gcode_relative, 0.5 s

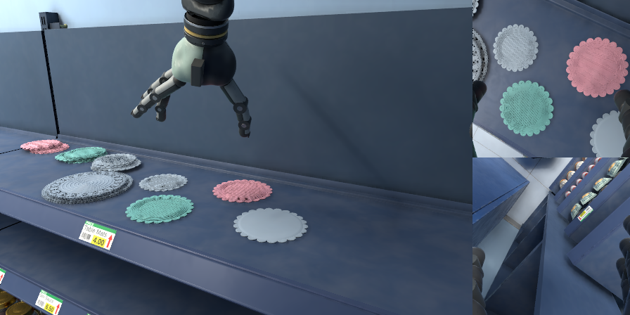R 410 38 1380, 0 0 -100, 0 100 0, 126, tips 0 -75 145, 23 74 147, 0 74 147, -23 74 147. L 336 576 1291, 2 47 -88, 92 -35 -17, 124, tips 0 72 145, 23 -102 129, 0 -70 147, -23 -102 129. Camera 239 -9 1406, 24 93 -29, 97 -26 -1

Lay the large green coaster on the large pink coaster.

T1 G91 G1 X-0.3 Y-0.7 Z0.2
T2 G91 G1 X-35.1 Y0.3 Z-29.2 A6.1 B-5.9 C18.0 S124.1
